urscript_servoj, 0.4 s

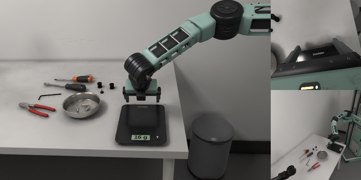R joints -26 88 65 57 81 -90 129, 722 309 38, 37 -37 -85, -71 -71 0, 110. Torso joints 659. Camera 146 819 532, 67 -55 -51, -65 -76 -4
servoj([-0.4615, 1.5421, 1.1327, 0.9889, 1.4065, -1.5630, 2.2593])
rq_move(0)
set_torso([0.659])

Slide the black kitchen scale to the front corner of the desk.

servoj([-0.4442, 1.4036, 1.1991, 1.0939, 1.4954, -1.6735, 2.2774])
